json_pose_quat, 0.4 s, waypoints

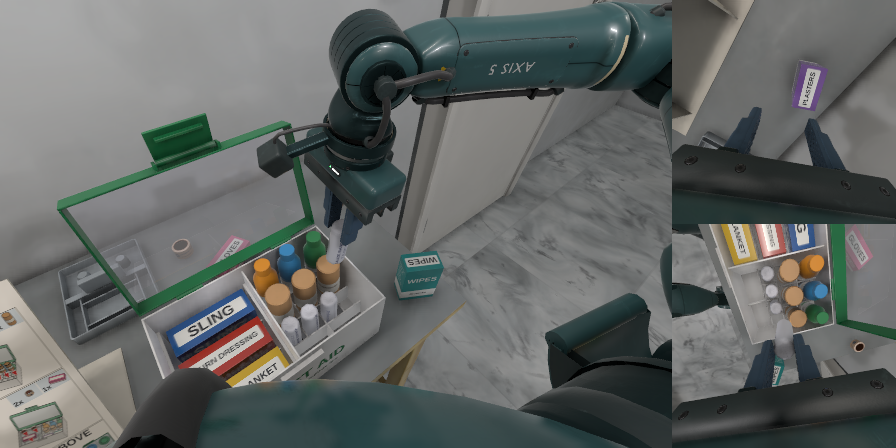R 363 -145 243, 10 8 -99, 96 26 12, 25. L 528 540 157, -2 -5 -100, 80 60 -5, 56. Base. Head -22 47. Camera 103 -30 553, 63 -26 -73, -38 -92 0
{"right": {"position": [0.363, -0.145, 0.243], "rotation": [0.016, 0.606, 0.793, 0.061], "gripper": 0.025}, "left": {"position": [0.528, 0.540, 0.157], "rotation": [0.001, 0.447, 0.894, -0.029], "gripper": 0.056}, "base": [0.000, 0.000, 0.000], "head": [-0.392, 0.821]}

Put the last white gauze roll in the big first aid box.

{"right": {"position": [0.360, -0.164, 0.215], "rotation": [0.021, 0.608, 0.792, 0.058], "gripper": 0.020}, "left": {"position": [0.529, 0.573, 0.144], "rotation": [-0.002, 0.441, 0.897, -0.018]}, "head": [-0.390, 0.821]}
